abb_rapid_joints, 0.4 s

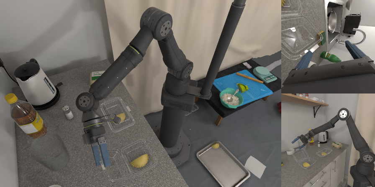R joints -60 37 77 70 59 -29, 192 664 167, -53 71 -48, -51 19 84, 110. Camera -18 858 818, 21 -63 -75, -95 -31 -1
MoveAbsJ [-60.3,37.2,76.7,70.0,59.0,-29.5], vmax, fine, tool0;
g_MoveTo 110.0;

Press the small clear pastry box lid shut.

MoveAbsJ [-64.9,22.3,93.2,72.8,47.3,-40.1], vmax, fine, tool0;
